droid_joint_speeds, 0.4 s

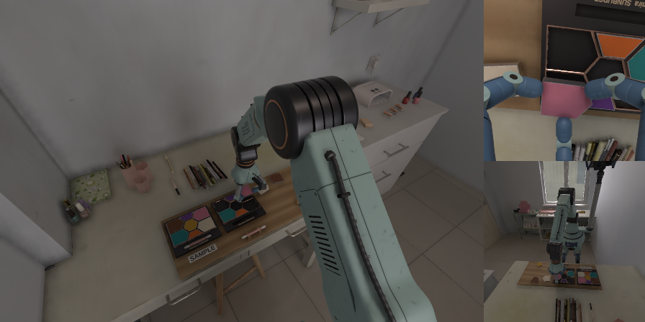R joints 8 36 91 2 43 -78, 517 -82 792, 0 0 -100, 37 93 0, 46, tips 0 -32 134, 27 15 132, -26 14 132. Torso joints 193. Base. Camera 51 172 1447, 65 -33 -68, -46 -89 0

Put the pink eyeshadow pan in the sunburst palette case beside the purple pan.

[-0.01, 0.01, -0.01, 0.00, 0.01, 0.01, 0.78, 0.000, 0.000, 0.000, 0.000, -0.002, 0.000, 0.000, 0.003, -0.001, 0.000, 0.000, 0.000, 0.000]
